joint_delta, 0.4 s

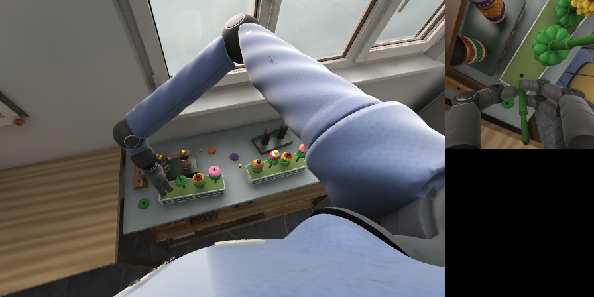R joints 87 1 -117 107 -65 -11 -11, 528 157 861, 0 1 -100, -91 -42 -1, 3, tips 0 -15 158, 15 11 160, -15 11 160. Torso joints 847. Base. Head -15 55. Camera 127 -21 1651, 55 -15 -82, -26 -97 0

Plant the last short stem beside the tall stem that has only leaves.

R497499498498501499498497t500503499i500497499m500498499 B500500500 E501500
